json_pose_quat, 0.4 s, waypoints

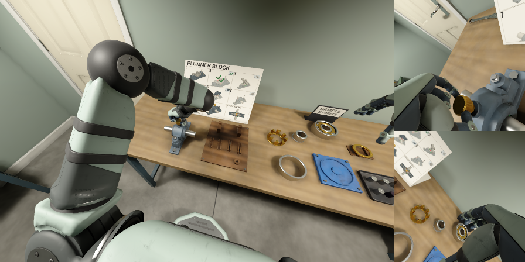R 448 -356 343, 0 0 -100, 100 0 0, 81, tips 13 -10 103, 18 89 104, 3 90 105, -11 90 102. L 515 209 124, -3 2 -100, -36 -93 -1, 13, tips 15 -21 90, 15 -57 92, 6 -38 53, -8 -36 47. Base. Head 14 52. Camera 127 17 597, 60 15 -79, 25 -97 0
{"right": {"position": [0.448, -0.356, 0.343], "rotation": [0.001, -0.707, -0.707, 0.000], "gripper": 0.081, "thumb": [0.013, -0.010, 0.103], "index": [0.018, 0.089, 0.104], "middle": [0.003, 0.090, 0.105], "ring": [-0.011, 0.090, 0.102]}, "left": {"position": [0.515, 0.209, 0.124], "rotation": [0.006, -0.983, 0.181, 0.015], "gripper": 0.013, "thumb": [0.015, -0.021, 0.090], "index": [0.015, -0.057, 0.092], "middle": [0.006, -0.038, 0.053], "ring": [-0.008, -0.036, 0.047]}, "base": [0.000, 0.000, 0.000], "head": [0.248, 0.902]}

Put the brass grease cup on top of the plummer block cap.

{"right": {"position": [0.448, -0.357, 0.343]}, "left": {"position": [0.516, 0.208, 0.124], "rotation": [-0.001, -0.949, 0.314, 0.007], "gripper": 0.000, "thumb": [0.015, -0.025, 0.090], "index": [0.015, -0.050, 0.089], "middle": [0.006, -0.038, 0.052], "ring": [-0.008, -0.037, 0.047]}}
